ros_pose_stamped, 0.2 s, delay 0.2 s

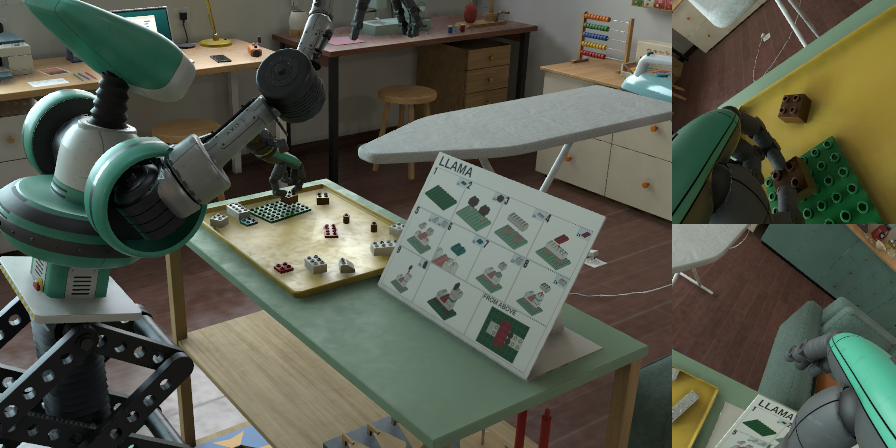R 600 -131 1265, -1 1 -100, 100 -9 -1, 96, tips 15 -12 123, 21 106 124, 4 106 125, -13 107 122, -28 104 102. L 615 270 799, 0 1 -100, -99 -17 0, 8, tips 18 -31 107, 18 -62 108, 6 -45 62, -10 -43 56, -22 -42 51. Base. Camera -352 -1435 1536, 50 77 -38, 84 -55 0
right_pose: {position: {x: 0.5996, y: -0.1310, z: 1.2646}, orientation: {x: -0.739, y: -0.674, z: 0.000, w: 0.004}}
right_gripper: {position: 0.0960}
right_thumb: {thumb_x: 0.0150, thumb_y: -0.0120, thumb_z: 0.1231}
right_index: {index_x: 0.0211, index_y: 0.1056, index_z: 0.1242}
right_middle: {middle_x: 0.0040, middle_y: 0.1063, middle_z: 0.1253}
right_ring: {ring_x: -0.0125, ring_y: 0.1067, ring_z: 0.1216}
right_little: {little_x: -0.0281, little_y: 0.1044, little_z: 0.1022}
left_pose: {position: {x: 0.6149, y: 0.2703, z: 0.7994}, orientation: {x: -0.764, y: 0.646, z: 0.005, w: 0.003}}
left_gripper: {position: 0.0080}
left_thumb: {thumb_x: 0.0176, thumb_y: -0.0307, thumb_z: 0.1068}
left_index: {index_x: 0.0183, index_y: -0.0621, index_z: 0.1082}
left_middle: {middle_x: 0.0062, middle_y: -0.0453, middle_z: 0.0623}
left_ring: {ring_x: -0.0105, ring_y: -0.0431, ring_z: 0.0558}
left_little: {little_x: -0.0220, little_y: -0.0417, little_z: 0.0513}
base: {forward: 0.0000, left: 0.0000, turn_left: 0.000}

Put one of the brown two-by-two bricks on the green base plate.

right_pose: {position: {x: 0.5997, y: -0.1311, z: 1.2645}, orientation: {x: -0.739, y: -0.674, z: 0.000, w: 0.004}}
left_pose: {position: {x: 0.6139, y: 0.2682, z: 0.7918}, orientation: {x: -0.759, y: 0.651, z: 0.005, w: 0.003}}
left_gripper: {position: 0.0000}
left_thumb: {thumb_x: 0.0177, thumb_y: -0.0347, thumb_z: 0.1048}
left_index: {index_x: 0.0192, index_y: -0.0581, index_z: 0.1063}
left_middle: {middle_x: 0.0062, middle_y: -0.0443, middle_z: 0.0638}
left_ring: {ring_x: -0.0104, ring_y: -0.0421, ring_z: 0.0580}
left_little: {little_x: -0.0213, little_y: -0.0408, little_z: 0.0521}
base: {forward: 0.0001, left: -0.0001, turn_left: 0.000}
